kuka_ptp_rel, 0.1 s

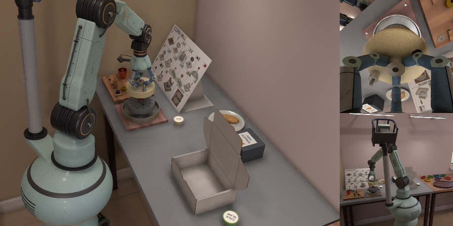R joints -22 13 111 -3 51 14, 398 158 174, -1 -1 -100, 98 17 -1, 27, tips 0 -22 133, 18 10 133, -18 10 132. Torso joints 292. Base. Camera -474 -962 1082, 55 58 -60, 74 -67 3

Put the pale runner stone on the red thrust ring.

PTP_REL {A1 -0.07, A2 0.69, A3 0.22, A4 -0.06, A5 -0.89, A6 0.15}
GRIP(12.0)
